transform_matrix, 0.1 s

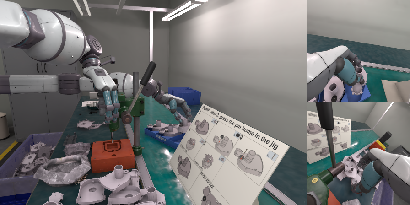R 747 -206 1027, -1 0 -100, 31 -95 0, 72, tips 21 12 154, 30 104 155, 6 104 155. L 1141 7 904, 19 -60 -78, -95 -30 0, 19, tips 21 -39 153, 34 -78 154, 9 -79 154. Base. Camera 724 -904 1231, 26 94 -23, 96 -27 1
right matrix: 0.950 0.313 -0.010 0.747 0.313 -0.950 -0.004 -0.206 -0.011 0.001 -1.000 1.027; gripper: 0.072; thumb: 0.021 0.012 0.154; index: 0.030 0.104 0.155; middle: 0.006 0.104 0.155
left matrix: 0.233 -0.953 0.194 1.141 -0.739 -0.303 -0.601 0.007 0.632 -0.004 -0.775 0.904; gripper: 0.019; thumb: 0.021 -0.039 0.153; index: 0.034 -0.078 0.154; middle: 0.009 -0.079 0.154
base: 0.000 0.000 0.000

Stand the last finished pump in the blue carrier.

left matrix: 0.194 -0.968 0.161 1.140 -0.763 -0.252 -0.595 0.008 0.617 -0.007 -0.787 0.892; gripper: 0.004; thumb: 0.024 -0.060 0.145; index: 0.032 -0.066 0.151; middle: 0.008 -0.068 0.150
